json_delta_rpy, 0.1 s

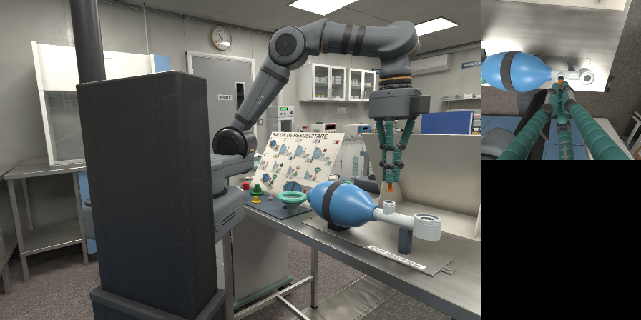R 228 -431 1059, 0 0 -100, 23 -97 0, 7. Base. Camera -453 -357 1199, 90 41 -15, 41 -91 -4

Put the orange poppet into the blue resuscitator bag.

{"arm": {"position": {"x": 0.0, "y": 0.4, "z": -2.0}, "grip": 0.03}}
